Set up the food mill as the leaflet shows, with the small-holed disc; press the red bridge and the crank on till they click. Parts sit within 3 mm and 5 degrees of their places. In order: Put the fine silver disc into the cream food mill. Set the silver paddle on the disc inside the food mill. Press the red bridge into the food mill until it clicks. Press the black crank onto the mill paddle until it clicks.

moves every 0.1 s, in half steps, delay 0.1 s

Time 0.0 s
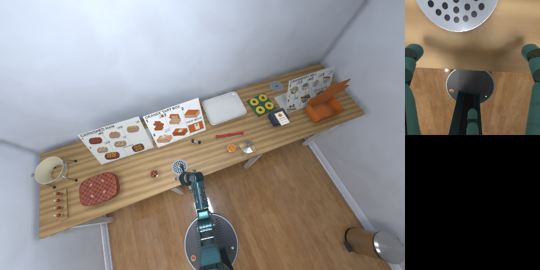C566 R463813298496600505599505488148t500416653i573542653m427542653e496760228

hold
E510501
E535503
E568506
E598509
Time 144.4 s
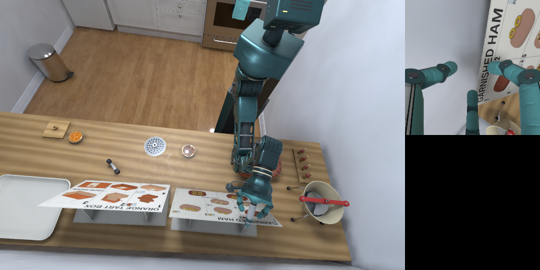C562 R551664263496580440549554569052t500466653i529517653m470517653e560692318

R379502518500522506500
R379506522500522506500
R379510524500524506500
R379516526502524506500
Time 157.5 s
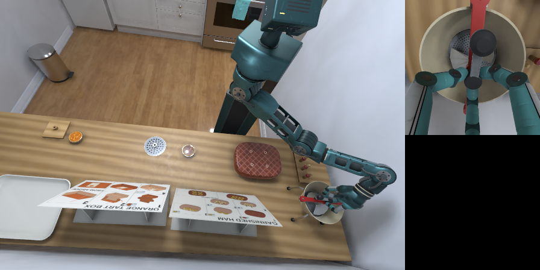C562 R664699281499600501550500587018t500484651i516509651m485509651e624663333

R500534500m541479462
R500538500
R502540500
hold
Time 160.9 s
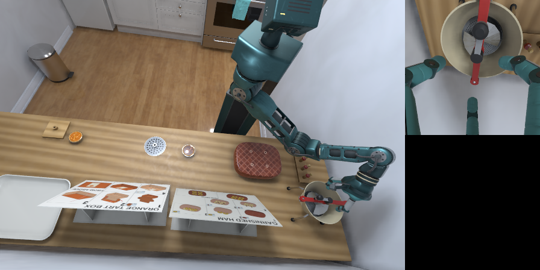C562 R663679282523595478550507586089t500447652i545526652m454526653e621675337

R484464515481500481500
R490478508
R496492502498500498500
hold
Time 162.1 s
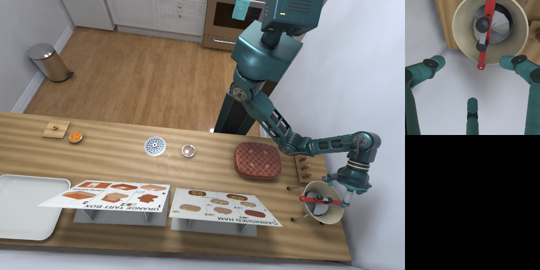C562 R660673284534589468551511585089t500447652i545526652m454527653e620679339

hold
hold
hold
hold
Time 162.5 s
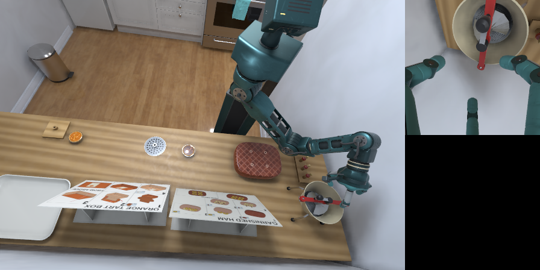C562 R660673284534589468551511585089t500447652i545526652m454527653e620679339

done
